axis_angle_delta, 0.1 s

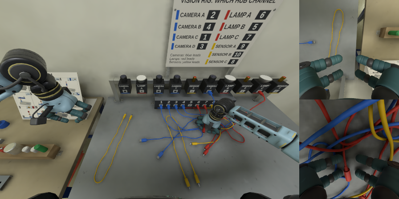R 427 -344 -8, 0 0 -100, -57 -82 0, 24, tips 19 -20 109, 19 20 109, -19 20 109, -19 -21 109. L 345 287 236, -1 0 -100, 0 100 0, 25, tips 19 21 109, 19 -21 109, -19 -21 109, -19 21 109. Base. Head 0 47. Camera 132 1 575, 68 0 -73, 0 -100 0

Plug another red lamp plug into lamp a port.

right position: -0.1 0.0 -0.2; rotation: 0.28 0.95 0.14 0.2; gripper: 1.5; thumb: 0.0 0.5 0.0; index: 0.0 -0.5 0.0; middle: 0.0 -0.5 0.0; ring: 0.0 0.5 0.0
left position: 0.0 0.0 0.0; gripper: 2.6; thumb: 0.0 0.0 0.0; index: 0.0 0.0 0.0; middle: 0.0 0.0 0.0; ring: 0.0 0.0 -0.1
base: 0.0 0.0 0.0
